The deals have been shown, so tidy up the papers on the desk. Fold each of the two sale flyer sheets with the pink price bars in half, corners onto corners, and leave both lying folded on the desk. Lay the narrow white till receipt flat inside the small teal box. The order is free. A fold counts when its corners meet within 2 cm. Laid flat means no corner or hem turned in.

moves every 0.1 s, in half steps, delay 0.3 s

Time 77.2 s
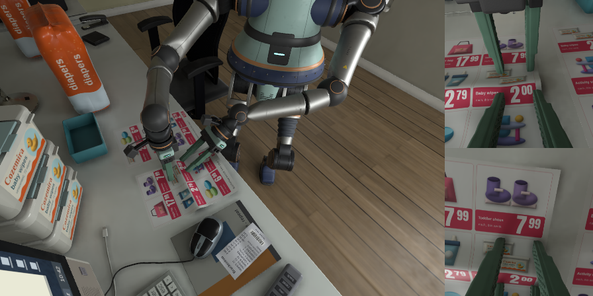C550 R464658355500600499452501588035e458603427 L474656363429559462453499588036e586607398

hold
hold
R507506501
R513506504
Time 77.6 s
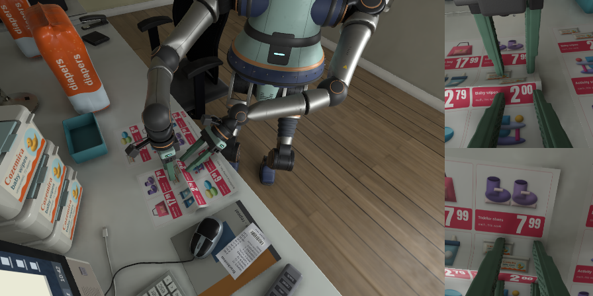C550 R465658356500600499452501588035e457603427 L474656363429559462453499588036e586607398

R516506507
R516506507500500500500
R517506509
R516506507
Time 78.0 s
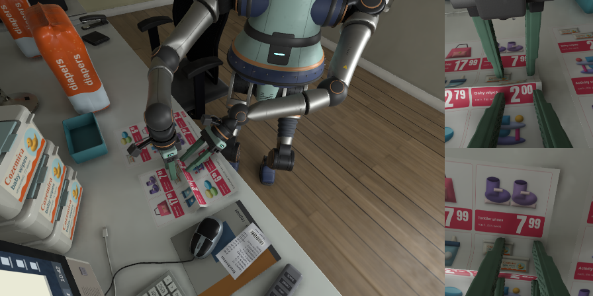C550 R466658356500600499452501588035e457604427 L474656363429559462453499588036e586607398

R510506504
hold
hold
R504506501
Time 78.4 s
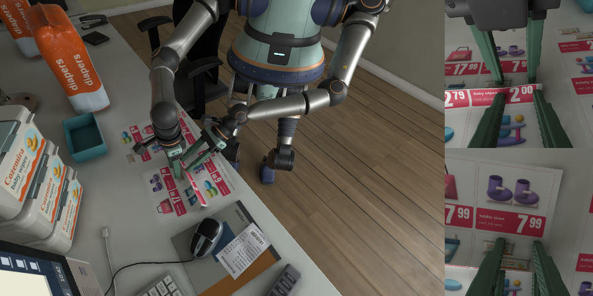C550 R469658358500600499452501588035e457605428 L474656363429559462453499588036e586607398

R507506501
R510506504
R513506504
R513506504
R511506503
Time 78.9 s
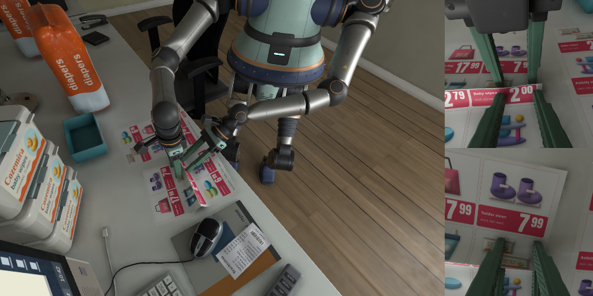C550 R469658358500600499452501588035e457605429 L474656363429559462453499588036e586607398

R510506504
R510506504
R508506503
R508506503
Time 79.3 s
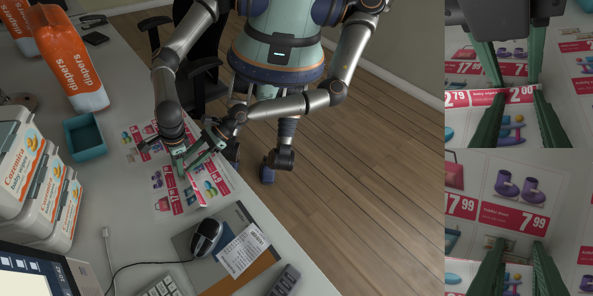C550 R471658359500600499452501588035e457606429 L474656363429559462453499588036e586607398

R508506503
hold
R499504499 L499500499500500500500
hold
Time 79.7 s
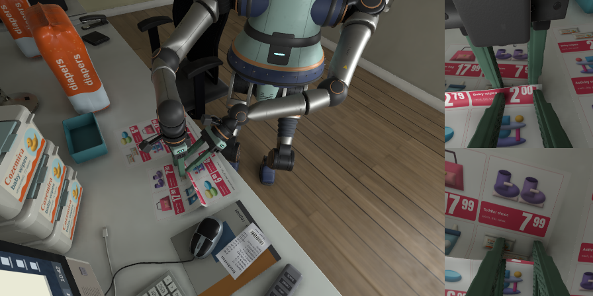C550 R472658360499600499452501588035e457606430 L474656363429559462453499588036e586607398

hold
hold
hold
L500502500
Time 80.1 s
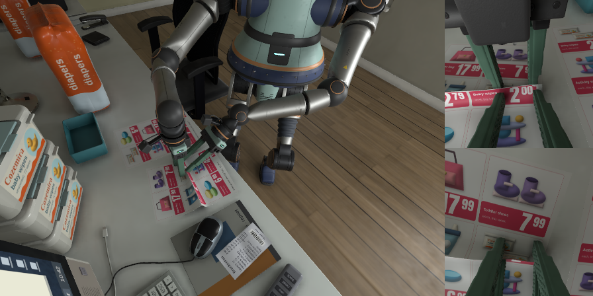C550 R472658359500600499452501588035e457606429 L474656363429559462453499588035e586608398

R499500499 L503496503
R493492496 L508488503
R490472493500500500512 L523472509
R492446494 L542454514
R497446494500492500515 L559442514
